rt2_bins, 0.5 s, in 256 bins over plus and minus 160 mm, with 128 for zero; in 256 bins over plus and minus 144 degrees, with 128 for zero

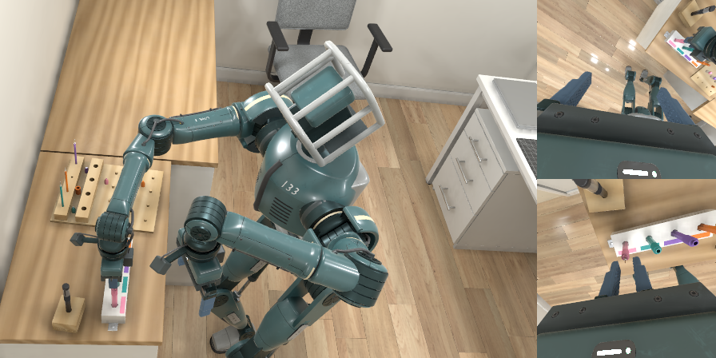R 533 17 162, 0 0 -100, -35 -94 0, 22. L 440 254 450, 0 0 -100, 0 -100 0, 110. Base. Camera 734 791 1428, -41 -55 -72, -89 42 19

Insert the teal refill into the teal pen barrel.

0 139 50 152 128 128 127 203 128 128 128 128 128 128 0 128 128 128
